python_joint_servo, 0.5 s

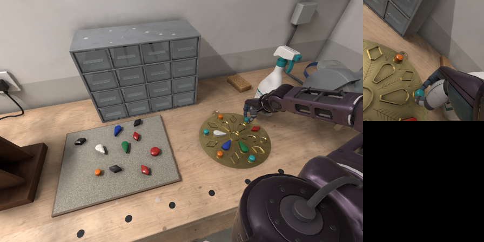R joints 84 111 -110 96 70 -29 29, 296 -589 902, 0 0 -100, 87 -50 0, 6, tips 13 26 104, 13 51 106, 6 38 52, -9 36 47, -18 35 43. Torso joints 684. Base. Head -43 46. Camera 108 -59 1407, 51 -47 -72, -68 -73 0
arm.servo_j([1.458, 1.929, -1.914, 1.677, 1.226, -0.515, 0.508])
arm.gripper.move(0.006)
arm.move_thumb(0.013, 0.026, 0.104)
arm.move_index(0.013, 0.051, 0.106)
arm.move_middle(0.006, 0.038, 0.052)
arm.move_ring(-0.009, 0.036, 0.047)
arm.move_little(-0.018, 0.035, 0.043)
torso.move(0.684)
base.move(0.000, 0.000, 0.000)
head.move(-0.751, 0.805)

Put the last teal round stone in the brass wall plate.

arm.servo_j([1.453, 1.942, -1.879, 1.688, 1.246, -0.544, 0.486])
arm.gripper.move(0.019)
arm.move_thumb(0.013, 0.014, 0.105)
arm.move_index(0.013, 0.064, 0.106)
arm.move_middle(0.006, 0.038, 0.054)
arm.move_ring(-0.009, 0.036, 0.048)
arm.move_little(-0.018, 0.035, 0.044)
head.move(-0.749, 0.805)
